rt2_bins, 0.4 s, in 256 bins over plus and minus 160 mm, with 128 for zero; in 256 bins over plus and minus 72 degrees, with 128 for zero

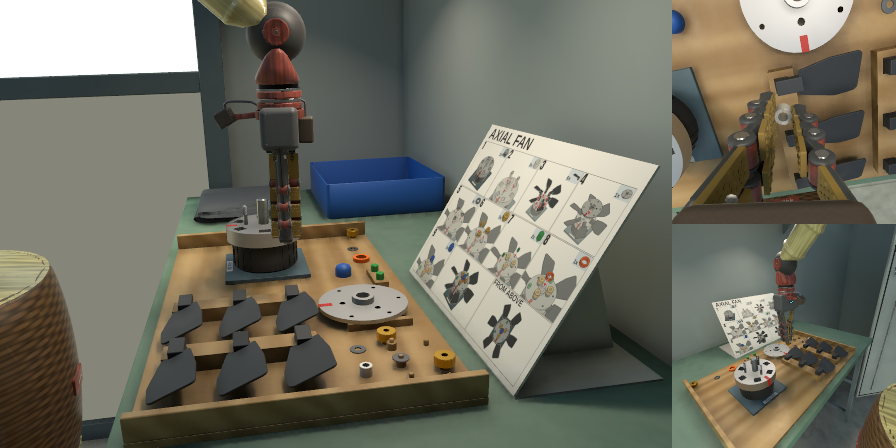R 540 -77 143, 0 -1 -100, -22 -98 1, 14. Base. Camera 416 -908 387, 23 93 -28, 97 -24 -3

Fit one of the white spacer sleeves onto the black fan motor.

0 111 201 147 128 128 138 233 128 128 128
